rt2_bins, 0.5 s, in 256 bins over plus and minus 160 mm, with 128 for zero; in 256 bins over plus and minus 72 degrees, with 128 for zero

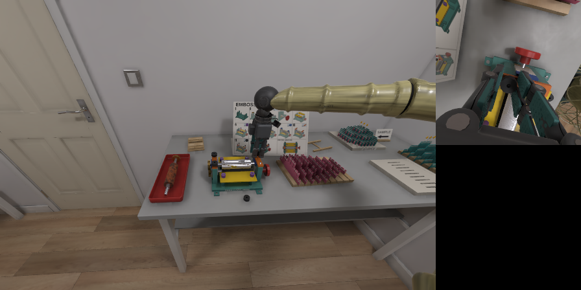R 654 -198 130, 0 0 -100, -100 2 0, 26. Base. Camera 139 -4 510, 83 -3 -55, -4 -100 0

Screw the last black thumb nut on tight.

0 128 128 128 128 128 128 178 128 128 128
